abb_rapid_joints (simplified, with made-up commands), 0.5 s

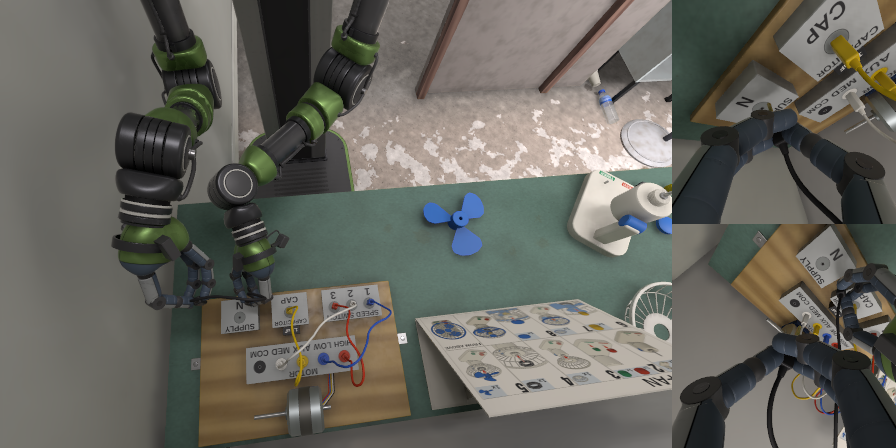R joints -5 9 122 158 68 49, 631 -195 248, 56 17 -81, -70 63 -35, 0, tips 0 -9 143, 12 0 144, -12 13 147. L joints -43 20 80 120 67 100, 626 -127 101, 57 -20 -80, 70 63 34, 0, tips 0 7 143, 12 2 144, -12 -14 147. Torso joints 614. Base. Camera 718 -8 776, -33 10 -94, 13 99 6
T_ROB_R: MoveAbsJ [-5.1,8.6,122.4,157.5,67.9,48.9], v10, fine, tool0;
T_ROB_R: g_MoveTo 0.0;
T_ROB_R: Set_thumb [0.0,-8.9,143.5];
T_ROB_R: Set_index [11.5,-0.4,143.7];
T_ROB_R: Set_middle [-11.5,13.3,146.7];
T_ROB_L: MoveAbsJ [-43.4,19.6,80.3,120.5,66.5,99.8], v10, fine, tool0;
T_ROB_L: g_MoveTo 0.0;
T_ROB_L: Set_thumb [0.0,7.0,143.2];
T_ROB_L: Set_index [11.5,1.6,144.2];
T_ROB_L: Set_middle [-11.5,-14.2,146.8];
Set_torso [613.5];
Set_base [0.0,0.0,0.0];

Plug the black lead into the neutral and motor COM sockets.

T_ROB_R: MoveAbsJ [-6.0,10.3,120.4,157.4,66.6,51.8], v50, fine, tool0;
T_ROB_R: Set_thumb [0.0,-3.3,141.3];
T_ROB_R: Set_index [11.5,-2.1,142.7];
T_ROB_R: Set_middle [-11.5,1.2,141.6];
T_ROB_L: MoveAbsJ [-43.9,24.3,71.6,119.4,63.7,102.8], v80, fine, tool0;
T_ROB_L: Set_thumb [0.0,-2.9,138.6];
T_ROB_L: Set_index [11.5,8.4,139.9];
T_ROB_L: Set_middle [-11.5,1.8,139.8];
Set_base [-0.1,0.0,0.0];
